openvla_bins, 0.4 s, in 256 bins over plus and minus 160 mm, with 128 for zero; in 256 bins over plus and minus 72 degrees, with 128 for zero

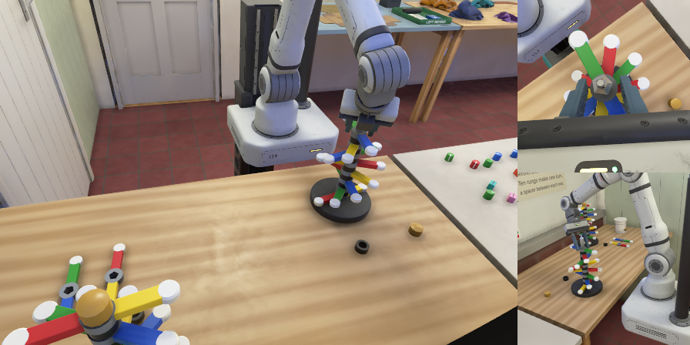R 240 -104 779, 11 33 94, 96 21 -18, 42. Base. Camera 1522, 5 -78 -63

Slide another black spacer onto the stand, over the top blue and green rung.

114 130 92 127 133 132 110 128 128 128
